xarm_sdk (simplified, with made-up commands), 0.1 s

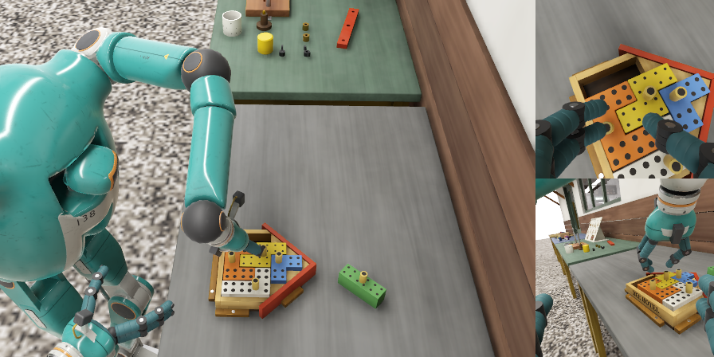R 360 -182 162, 13 99 -7, 99 -13 -6, 126, tips 0 -75 146, 12 74 147, -12 74 147. L 473 28 113, 1 52 -85, 100 -9 -4, 32, tips 0 25 145, 12 -24 146, -12 -24 146. Base. Camera 810 -618 1033, -28 65 -71, 92 39 0
right.set_servo_cartesian([360.4, -181.8, 161.9, -138.1, -84.6, 40.5])
right.set_gripper_position(850)
right.move_thumb(0.0, -74.9, 145.6)
right.move_index(11.5, 73.6, 146.7)
right.move_middle(-11.5, 73.6, 146.7)
left.set_servo_cartesian([473.3, 28.3, 113.1, -177.4, -31.6, 83.6])
left.set_gripper_position(213)
left.move_thumb(0.0, 24.8, 145.3)
left.move_index(11.5, -23.6, 146.4)
left.move_middle(-11.5, -24.1, 146.1)
base.move(0.0, 0.0, 0.0)

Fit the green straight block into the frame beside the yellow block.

right.set_servo_cartesian([360.3, -181.5, 161.8, -138.1, -84.6, 40.5])
left.set_servo_cartesian([493.8, 33.4, 119.1, -177.1, -32.0, 73.9])
left.set_gripper_position(211)
left.move_thumb(0.0, 24.5, 145.3)
left.move_index(11.5, -23.7, 146.3)
left.move_middle(-11.5, -24.2, 146.1)
base.move(0.1, 0.0, 0.0)
